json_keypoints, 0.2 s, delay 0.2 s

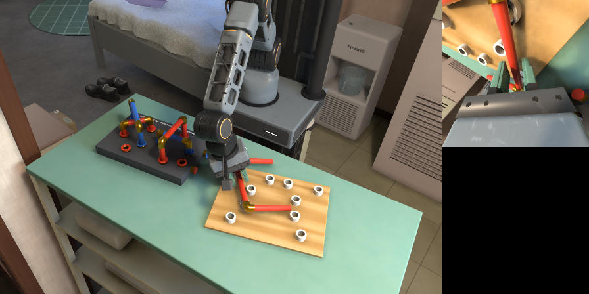R 479 167 900, -24 27 -93, 62 -69 -36, 26. Base. Camera 1107 490 1623, -64 -39 -66, -54 84 3
{"arm": {"points": [508.0, 134.8, 1011.6, 464.3, 183.1, 908.2, 493.0, 151.4, 891.5]}, "base": [0.0, 0.0, 0.000]}

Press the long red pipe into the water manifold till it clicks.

{"arm": {"points": [507.0, 135.6, 1008.0, 471.7, 175.3, 899.9, 484.1, 161.3, 892.6]}, "base": [0.1, 0.0, 0.000]}
